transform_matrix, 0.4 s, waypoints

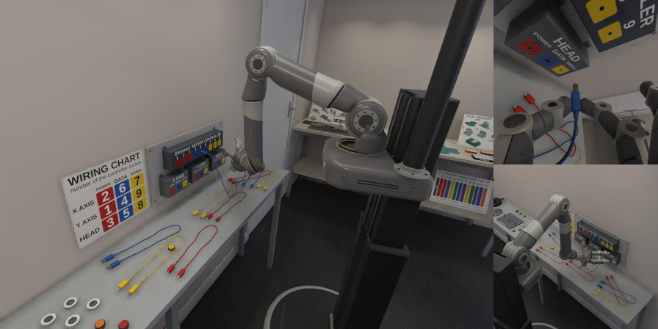R 572 -299 996, 51 -80 -31, -22 -47 85, 6, tips 0 -16 175, 30 95 176, 0 13 177, -30 95 176. Base. Camera 250 907 1523, 19 -89 -41, -97 -23 6
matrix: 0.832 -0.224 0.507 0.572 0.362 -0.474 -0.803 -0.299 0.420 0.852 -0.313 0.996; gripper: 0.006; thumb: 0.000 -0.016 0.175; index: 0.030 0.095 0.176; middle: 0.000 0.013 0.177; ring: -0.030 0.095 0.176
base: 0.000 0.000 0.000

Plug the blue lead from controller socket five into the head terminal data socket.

matrix: 0.808 -0.083 0.583 0.591 0.581 -0.041 -0.813 -0.297 0.091 0.996 0.015 0.961; gripper: 0.000; thumb: 0.000 0.012 0.160; middle: 0.000 -0.031 0.149
